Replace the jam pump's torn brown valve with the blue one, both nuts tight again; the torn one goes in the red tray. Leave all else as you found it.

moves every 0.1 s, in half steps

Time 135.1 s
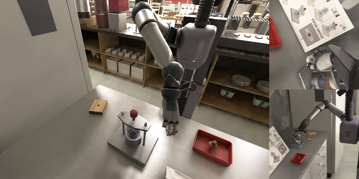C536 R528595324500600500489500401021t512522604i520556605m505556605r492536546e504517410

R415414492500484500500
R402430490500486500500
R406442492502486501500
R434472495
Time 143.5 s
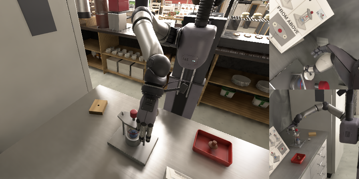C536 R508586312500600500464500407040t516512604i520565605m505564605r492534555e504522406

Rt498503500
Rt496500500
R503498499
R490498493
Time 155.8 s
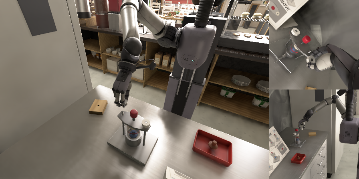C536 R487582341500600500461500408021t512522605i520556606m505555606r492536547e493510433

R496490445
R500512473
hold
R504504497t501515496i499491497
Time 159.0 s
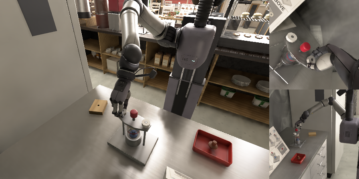C536 R487586334500600500457500410021t511522605i520556605m505556606r492536547e497512423

R504498502499590502500
R504498502499564502500
R504498502499534502500
Rt505515496m500492497
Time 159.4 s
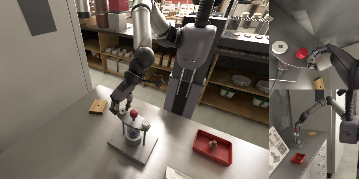C536 R487586333500600500420499440021t510522604i520555605m505556606r492536547e506508416

R502498501t504511497i499493498m500494498
R492498494t501504499i500498499m500498499
R485500486t499499500i500501500m500501500
R485500475t499499500i500503500m500503500
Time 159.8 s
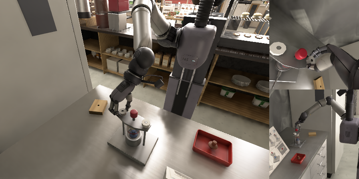C536 R486586333500600500419500441024t511518605i520555605m505555605r492536547e505509415

R491500464t499500500i500505501m500505501
R488500461t501503499i500505500m500505500
R478500463t504504499i500507500m500507500r500499504
R466500474t505508499r500497505
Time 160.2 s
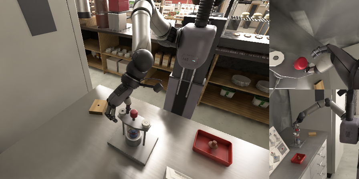C536 R484586327500600500419500441042t511506605i520561605m505561606r492536547e506513411

R458500491t502510499r500498506
R461498512t499510499r500499505
R469498527
R486498538t496503500r500500502e492480525
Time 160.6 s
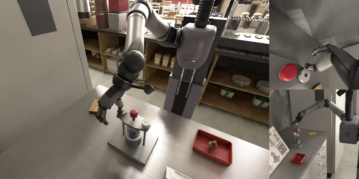C536 R478586326500600500419500441035t516517604i520565605m505565606r492534554e503515412

R503496539t498499500
R522496533t498497501r500500501
R533498523t499496501
R541500507t500494501
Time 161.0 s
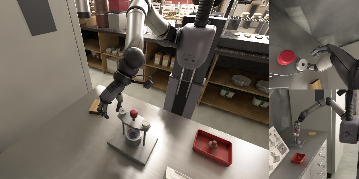C536 R479586333500600499419499441032t511520604i520565605m505565606r492534555e503511416

R543498490t501492501
R535498473t503492501
R523498462t505494501
R502498459t508499500
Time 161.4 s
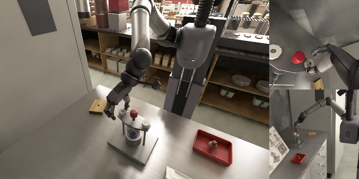C536 R484586331499600500419499441045t508507605i520565605m505565606r492534556e506511413

R483498463t508504500
R469500476t506508500
R462500491t502510500
R464498509t499510499
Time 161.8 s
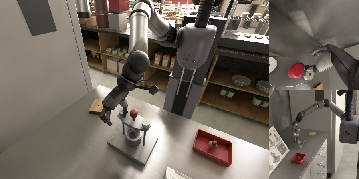C536 R481586325500600500419500441043t517509605i520565605m505565606r492534556e505515411

R472498526t497506499
R486498538t495503499
R503498539t496501500
R523498531t496498501
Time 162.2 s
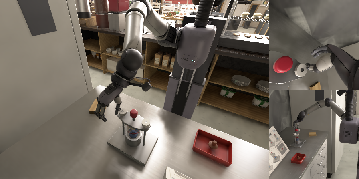C536 R477586331500600499419499441033t514519603i520565605m505565606r492534556e502513415

R534498521t497496501
R541498507t498493501
R542496491t501493501
R535498475t503493501
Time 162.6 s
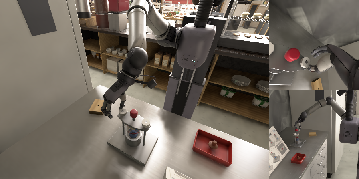C536 R481586333499600500419499441035t506517604i520565605m505565606r492534556e504510416

R525498461t507494501
R506498456t510499501
R489498459t511504500
R482498473t508508500
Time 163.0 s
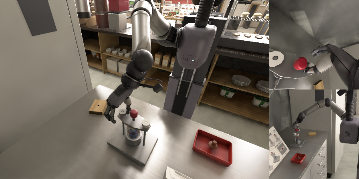C536 R484586327499600500419499441046t514506605i520565605m505565606r492534556e505513411

Rt503509500
R498498499500500500500t500506500
Rt497502500
Rt496500500
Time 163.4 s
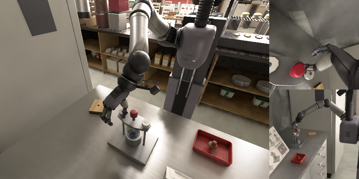C536 R482586325500600500419500441037t517515605i520565605m505565606r492534556e505515410

R500498500t495499500
R487498500
R473498505t495499500
R470498516
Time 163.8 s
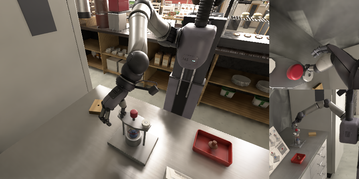C536 R480586325500600500419500441037t514515605i520565605m505565606r492534556e504515410

R473498527e490490520
R488498539t495498499
R504498542
R522496533t497496500
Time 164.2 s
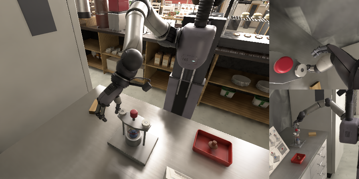C536 R477586331500600500419500441036t510516604i520565605m505565606r492534556e503513415

R533498523t499496500
R539498506t502499501
R538498490t504500501
R530498475t505501501
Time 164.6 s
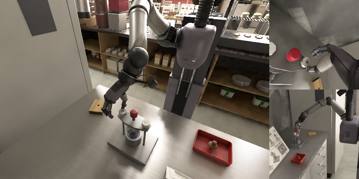C536 R481586333499600500419499441039t508513604i520565605m505565606r492534556e505510416

R520498463t507502500
R502498459t508504500
R483500461t509508500
R468500475t506510499
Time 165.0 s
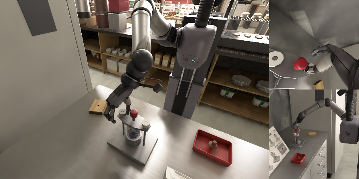C536 R484586327500600500419500441044t515508605i520565605m505565606r492534556e506513411

R460500492t502511499
R465498512t498504500
R476498526t496500500
R490496535t496497500
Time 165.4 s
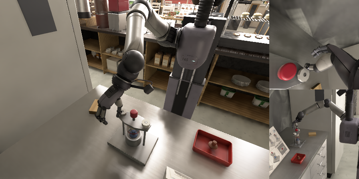C536 R477586327500600500419500441035t515517604i520565605m505565606r492534556e503515412

R504498538
R520498532
R535498524t499495501
R541498507t500494501
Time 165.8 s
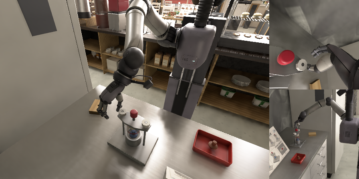C536 R478586333500600500419500441034t511518604i520565605m505565606r492534556e503511416

R543498490t502493501
R535498473
R523498462t506497501
R502498459t508501501
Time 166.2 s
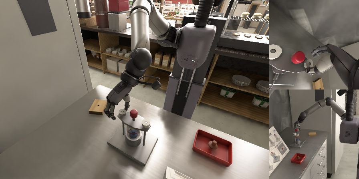C536 R484586331500600500419500441044t507508604i520565605m505565606r492534556e505511414

R485500462t508505500
R469500476t505508500
R462500491t502510499
R463498511t499508499
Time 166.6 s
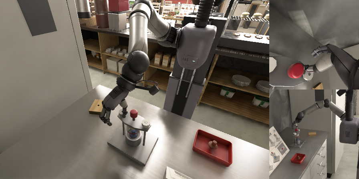C536 R480586325500600500419500441040t518512605i520565605m505565606r492534556e504515411

R471496528t497506499e488490521
R487496540t497503500
R501498547t497500500
R521498544t497497501
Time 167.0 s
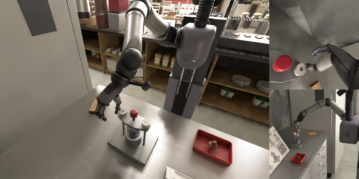C536 R476586331500600500419500441034t514518604i520565605m505565606r492534556e502513415

R536498535
R554498513
R561498494t500499500
R546498487
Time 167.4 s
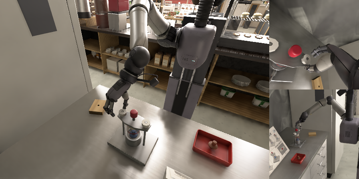C536 R484586335500600500419499441038t513514605i520565605m505565606r492534556e505508417

hold
hold
hold
hold
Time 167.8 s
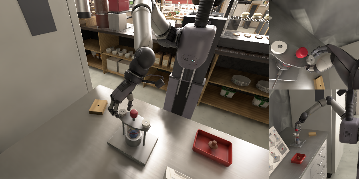C536 R487586334500600500419500441038t513514605i520565605m505565606r492534556e506508416

hold
R503500499t500503500i500497500m500497500
R503502499500496500500t500507499m500496499r500500499
R502502501500468500500t500502500m500497500r500499500
R502500501500438500500t500509498i499495499m500495498r500500499
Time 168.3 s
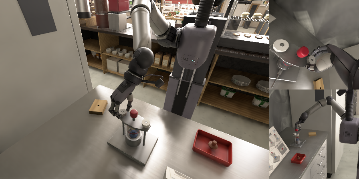C536 R487586334500600500426500433031t513518604i520562605m505561605r492533555e505509417

R501500503500418500500t500499500i500499500m501500500r500500501
R501498503500412500500t500498500i500501500
R502498501500410500500t500495501m500502501
R501498498500414500500t500502500i500496500m500497500
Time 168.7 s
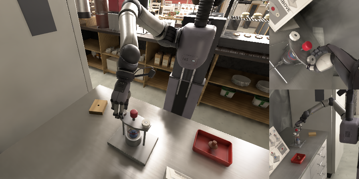C536 R487587334500600501471501404031t513517604i520561605m505561605r492534556e493515426

R500498500497440501500t500504500m500495500
Rt500505500
Rt500504500i500498500m500495500
R504498500500498500500m500499500r500500499
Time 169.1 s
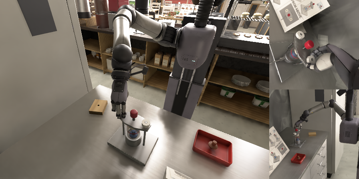C536 R487586334499600499490499400024t513521605i520557605m506557606r492534556e487522429

Rt501510497i499494499m499495498r500500498
R502498501500506500500t502517495i499491498m499492497r500500497
R504498502500532500500m500492497
R504498500502562501500t501517495i499491498m500490497r500500498e552436470
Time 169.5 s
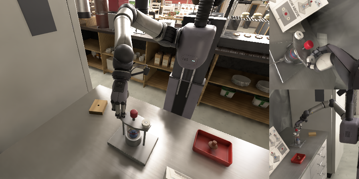C536 R487587334500600500480500402021t513523604i520556605m505557605r492534553e488521429

R504498500500584500500t501518494i499491497r500500498
R502498501500592500500t502519494i499490497m499489496r500500498
R502498501499594502500t503522493i498489497m499488495r500500498
R501498503499594502500t504524491i498489496m500487494r500500498
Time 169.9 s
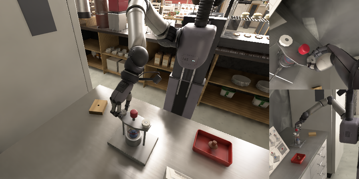C536 R487587334500600500431500427020t512523604i520555605m505556605r492534551e501510420

R501498503499594502500r500500498
R502498501500588500500i498488496m500487495r500501498e559502442
R504496502500560500500r500501498
hold
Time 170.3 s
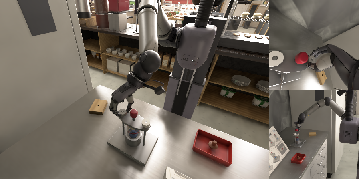C536 R487587334500600500406500467020t513523604i520555605m506556605r492535548e511509411

hold
Rt502518494i499491497m499490496r500501499
Rt500506498i500497499m500497499r500501500
R502498501500494500500t500499500i500501500m500501500r500500501
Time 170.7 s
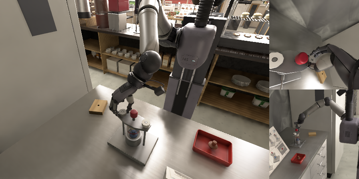C536 R487587334500600500405500468021t513522604i520556605m505557605r492536548e512509410

R502498501500458500500t500498500i500502500m500502500r500499501
R502498501502418501500t500497500i499503500m500503500
R503498504500388500500t500497500i500504500m500504500
R503498504500380500500i500502500m500502500
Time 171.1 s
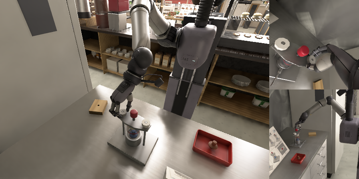C536 R487587334500600501432500427029t513519604i520560605m505561605r492535548e504509417

R504498502498382499500t500498500i500501500r500500501e396566576
R503498499498388499500t499502500i500499500m500498500r500499507e393604568
R498496499497416501500t499505500i500496500m500495500e418598549
R496496500497454501500m500495500
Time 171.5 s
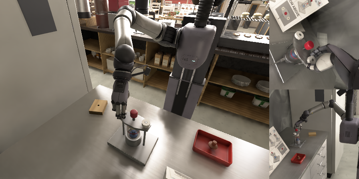C536 R487587334500600500487500401025t513520604i520558605m505558605r492533555e487523429

Rt500501500i500496500m500495500
R504498500i500499500m500499500
Rt501511498i499496499m500495498r500500499
Rt502521494i499492498m500491496r500500497
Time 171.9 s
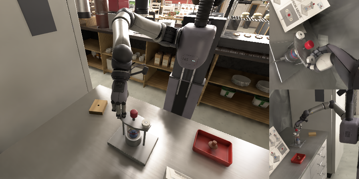C536 R487587334500600500490500400022t513521604i520556605m505556605r492534555e485525430

R504498502500522500500t503526491i499489497m500488495
R504498500500554500500i499489496
R504498500500580500500t503524491i498487496m499487495r500500498
R504498500500590500500r500500498
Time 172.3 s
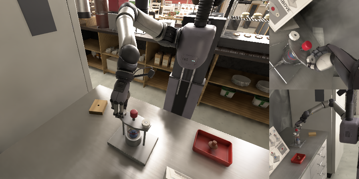C536 R487587334500600500459500409020t511523604i520556605m505556605r492534552e489520427

R503498499500594500500t504524491r500500498
R503496499499594502500
R502496501499594502500r500500498
R502498501499592502500
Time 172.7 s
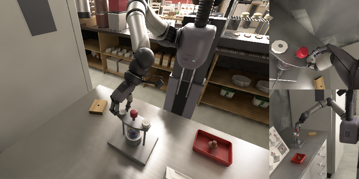C536 R487587334500600500420500440020t512523604i520556605m505556605r492534550e499514418

R502498501499570502500
R504498502500540500500r500501499
R502496501500514500500
hold
